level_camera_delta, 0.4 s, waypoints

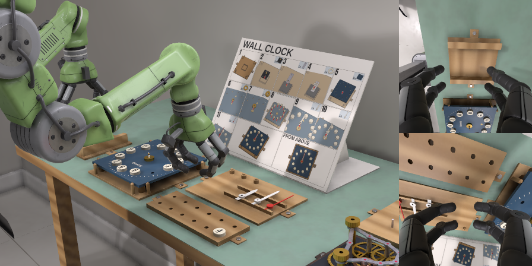R -32 530 1187, 10 98 17, -84 0 54, 29, tips 18 -23 130, 18 22 131, -18 21 130, -18 -22 130. L -340 494 1521, 0 100 0, 76 0 65, 80, tips 18 48 147, 18 -48 147, -18 -48 146, -18 48 146. Base. Camera 588, -2 35 94, 100 6 0

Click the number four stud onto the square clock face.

R546514341499527500501t500500500i500500500m500500500r500500500 L500500500500500500501t500500500i500500500m500500500r500500500 B500500500
